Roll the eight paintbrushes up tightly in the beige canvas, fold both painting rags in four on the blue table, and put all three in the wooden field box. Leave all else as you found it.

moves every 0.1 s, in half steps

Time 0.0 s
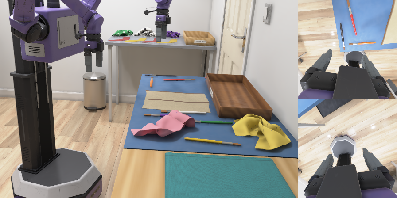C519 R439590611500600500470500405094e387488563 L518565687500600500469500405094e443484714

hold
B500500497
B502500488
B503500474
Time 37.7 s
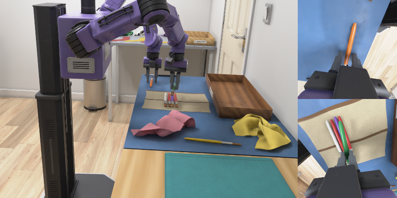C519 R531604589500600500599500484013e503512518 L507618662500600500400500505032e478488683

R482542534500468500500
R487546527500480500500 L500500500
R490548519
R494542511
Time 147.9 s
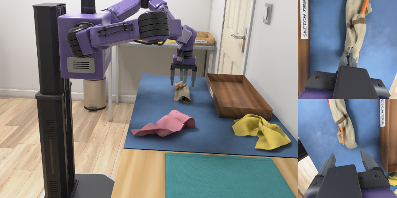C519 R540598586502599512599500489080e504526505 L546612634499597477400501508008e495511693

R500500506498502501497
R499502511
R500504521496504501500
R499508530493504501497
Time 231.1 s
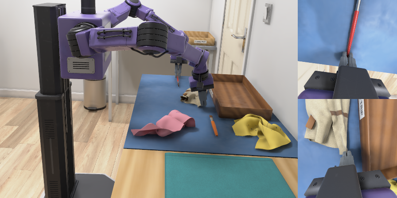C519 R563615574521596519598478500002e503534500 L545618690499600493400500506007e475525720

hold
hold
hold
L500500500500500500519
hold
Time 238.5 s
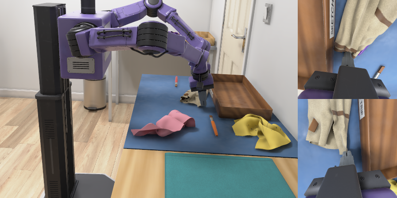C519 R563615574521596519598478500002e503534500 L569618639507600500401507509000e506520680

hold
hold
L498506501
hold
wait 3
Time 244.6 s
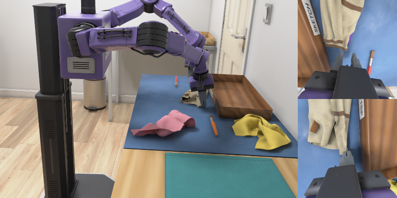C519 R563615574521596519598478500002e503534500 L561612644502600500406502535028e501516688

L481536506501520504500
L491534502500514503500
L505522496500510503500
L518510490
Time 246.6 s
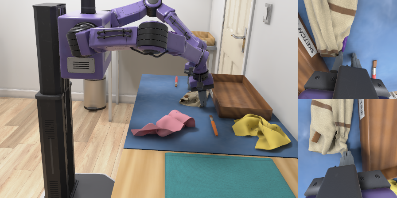C519 R563615574521596519598478500002e503534500 L560618635500600500411500545028e505521682

L517500496
L510500496
L498500489
L489500481
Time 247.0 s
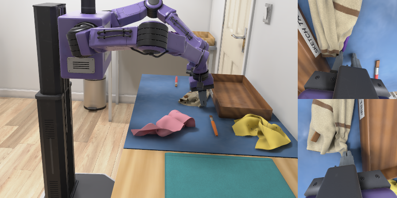C519 R563615574521596519598478500002e503534500 L562618634499600500411499545028e506522680

L484500472
L481500469
L485500476
hold
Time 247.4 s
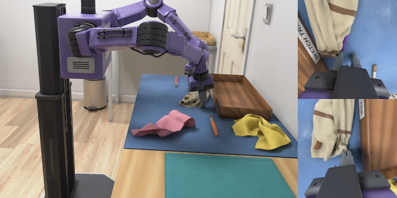C519 R563615574521596519598478500002e503534500 L559618629500600500411499545028e506520678

hold
hold
hold
hold
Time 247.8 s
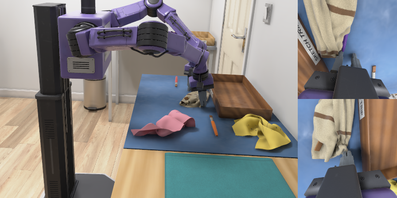C519 R563615574521596519598478500002e503534500 L559618629500600500411500545028e506520678

hold
hold
hold
hold
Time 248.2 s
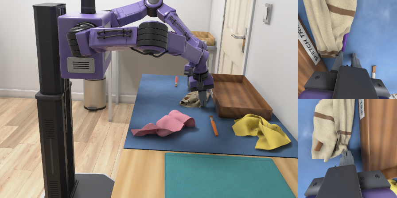C519 R563615574521596519598478500002e503534500 L559618629500600500411500545028e506520678

hold
hold
hold
hold
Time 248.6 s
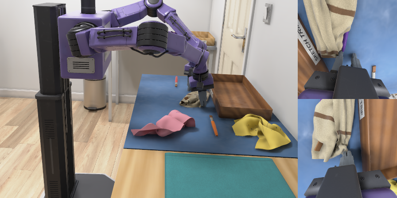C519 R563615574521596519598478500002e503534500 L559618629500600500411500545028e506520678

hold
hold
hold
hold
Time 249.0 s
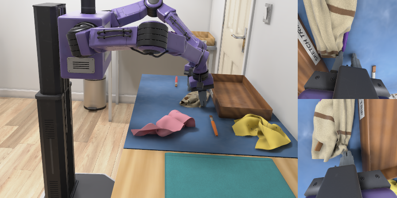C519 R563615574521596519598478500002e503534500 L559618629500600500411500545028e506520678

hold
hold
hold
hold
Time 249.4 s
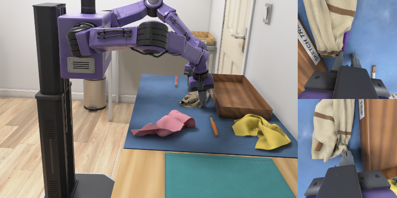C519 R563615574521596519598478500002e503534500 L559618629500600500411500545028e506520678

hold
hold
hold
hold
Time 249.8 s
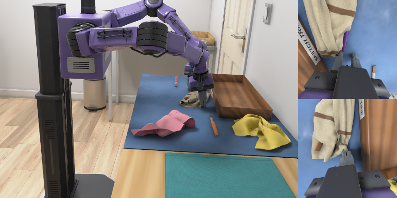C519 R563615574521596519598478500002e503534500 L559618629500600500411500545028e506520678

hold
hold
hold
hold
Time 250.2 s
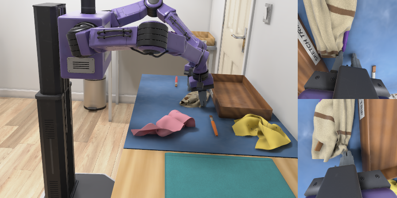C519 R563615574521596519598478500002e503534500 L559618629500600500411500545028e506520678

hold
hold
hold
hold
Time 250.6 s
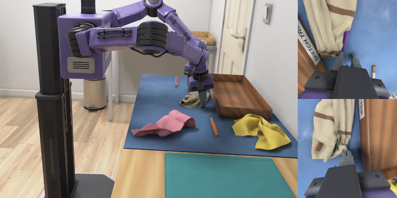C519 R563615574521596519598478500002e503534500 L559618629500600500411500545028e506520678

hold
hold
hold
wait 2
L495488504499496498500
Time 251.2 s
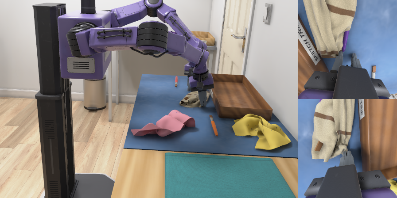C519 R563615574521596519598478500002e503534500 L559618629500600500411500545028e506520678

L495476507500494497500e489486515
L499462508499490496500
L507454508499488496500
L517450504499484496500
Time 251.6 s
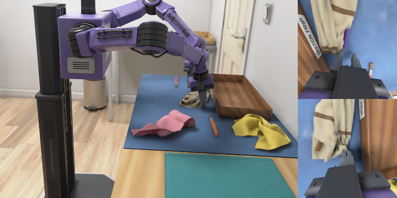C519 R563615574521596519598478500002e503534500 L559613630502600500409502540028e504517680

L527454500500484494500
L533466498502484496500
L533476498500486497500
hold
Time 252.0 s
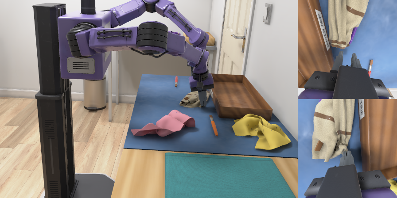C519 R563615574521596519598478500002e503534500 L563607630504600500405504532028e503515678

L510494499499496498500
hold
hold
L500500500
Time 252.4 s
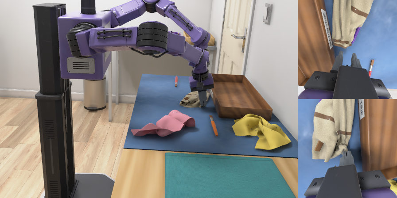C519 R563615574521596519598478500002e503534500 L565606630505600500405505530028e504515678

hold
L497502497500502500500
L491502492501506502500
L481506485501510504495
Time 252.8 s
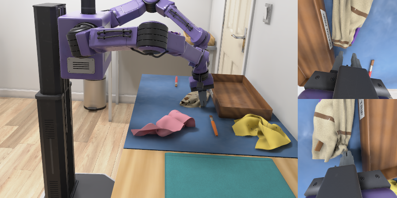C519 R563615574521596519598478500002e503534500 L564606629505600500405505531028e504515678

L475510477501514507500
L471520472501516507500
L474528473500516506500
L477538477501512504500
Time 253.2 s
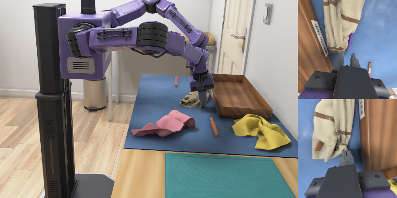C519 R563615574521596519598478500002e503534500 L560609625501600500408501539023e505516676

L483544483
L489546488
L495540494
L497530497
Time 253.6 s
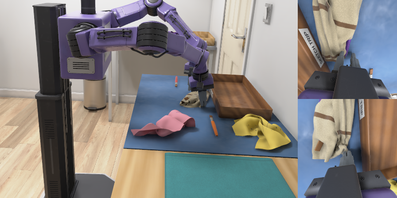C519 R563615574521596519598478500002e503534500 L558616623500600501409500542023e507519673

hold
hold
hold
hold
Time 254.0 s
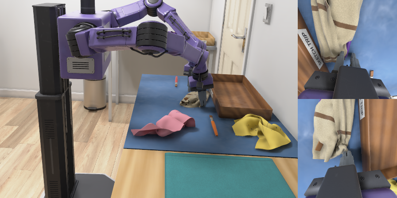C519 R562615574521596519598478500002e503534500 L558617622501600500409501542023e507519673

hold
hold
L502506499501500502497
L504504499
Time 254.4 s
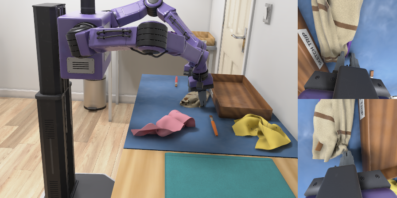C519 R562615574521596519598478500002e503534500 L558617622501600500409501542020e507519673

L504504499501500502497e504510502
L504504499
L504504499500500503497
L506504498
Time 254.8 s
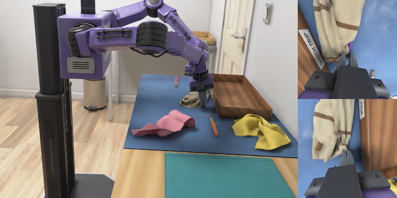C519 R563615574521596519598478500002e503534500 L559617622500600500409500542014e507520673

L506504498500502500497
hold
L504504499500500500497
L502504499
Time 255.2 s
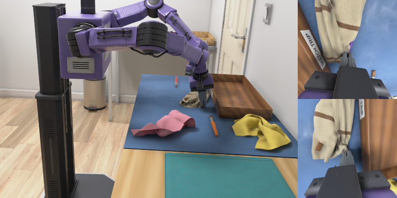C519 R563615574521596519598478500002e503534500 L559617622500600500409500542006e507521673

L500504500501500502497
hold
hold
hold
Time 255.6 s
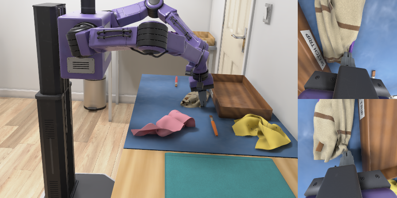C519 R563615574521596519598478500002e503534500 L559617621500600500409500542002e508521673

hold
L501504502500500500507
hold
hold
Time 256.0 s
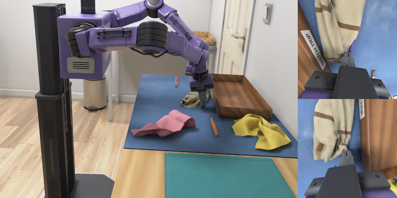C519 R563615574521596519598478500002e503534500 L559617621500600500409500542002e508521673

hold
hold
hold
hold
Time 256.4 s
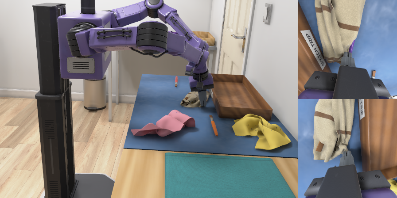C519 R563615574521596519598478500002e503534500 L559617621500600500409500542002e508521673

hold
hold
hold
hold
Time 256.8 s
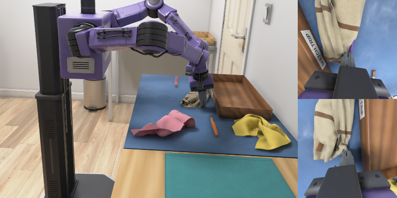C519 R563615574521596519598478500002e503534500 L559617621500600500409500542002e508521673

hold
hold
hold
hold
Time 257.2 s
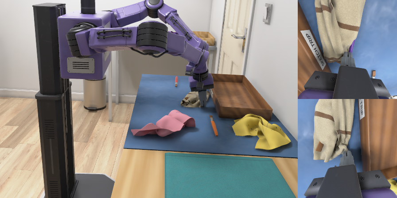C519 R563615574521596519598478500002e503534500 L559617621500600500409500542002e508521673

hold
hold
hold
hold
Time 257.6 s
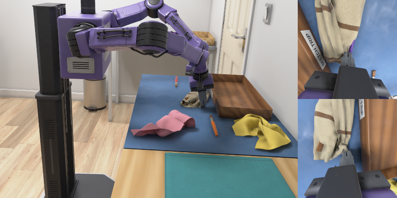C519 R563615574521596519598478500002e503534500 L559617621500600500409500542002e508521673

hold
hold
hold
hold
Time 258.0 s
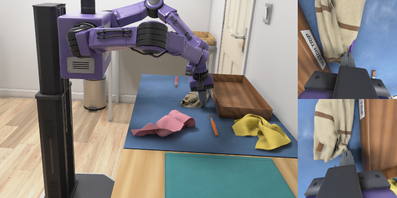C519 R563615574521596519598478500002e503534500 L559617621500600500409500542002e508521673

hold
hold
hold
hold
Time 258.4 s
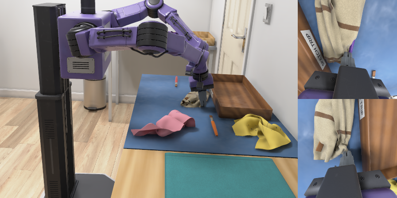C519 R563615574521596519598478500002e503534500 L559617621500600500409500542002e508521673

hold
hold
hold
hold
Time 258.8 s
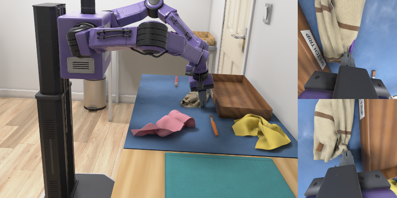C519 R563615574521596519598478500002e503534500 L559617621500600500409500542002e508521673

hold
hold
hold
hold
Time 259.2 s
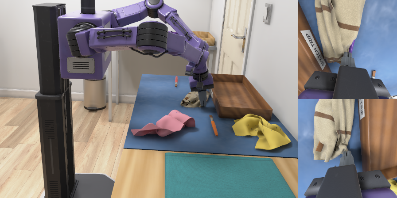C519 R563615574521596519598478500002e503534500 L559617621500600500409500542002e508521673

hold
hold
hold
hold
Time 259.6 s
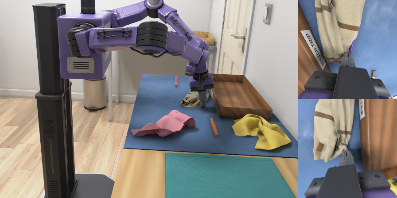C519 R563615574521596519598478500002e503534500 L559617621500600500409500542002e508521673

hold
hold
hold
hold
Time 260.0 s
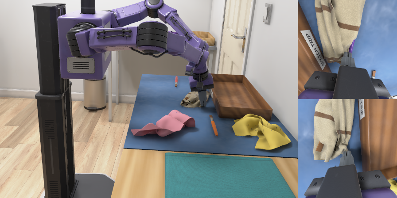C519 R563615574521596519598478500002e503534500 L560617621500600500409500542002e508521673

hold
hold
hold
hold
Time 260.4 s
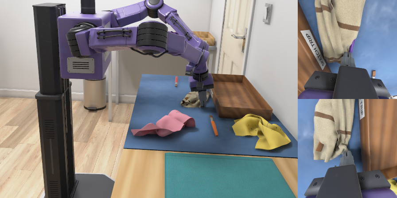C519 R563615574521596519598478500002e503534500 L560617621500600500409500542002e508521673

hold
hold
hold
hold
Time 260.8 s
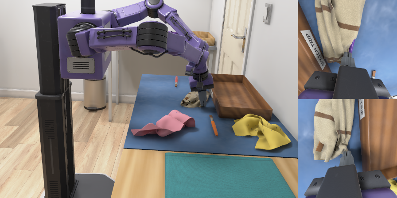C519 R563615574521596519598478500002e503534500 L560617621500600500409500542002e508521673

L498500501500498500504
L494496502500494500500
L486488505497488500500
L474480507496484501500
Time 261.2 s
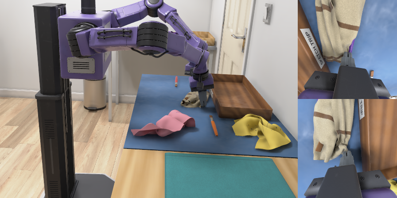C519 R563615574521596519598478500002e503534500 L559617622500600499408500540002e507520674

L461478510494482502500
L451480514494482502500
L445486516494482502500
L445490516496482501500
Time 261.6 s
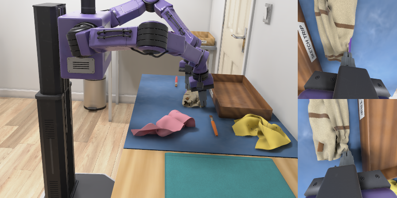C519 R563615574521596519598478500002e503534500 L550613624500600495404501528002e503514679

L442494516496484501500
L442496516497484503500
L441498514495484504500e477478531
L444500515494484502500e477482528
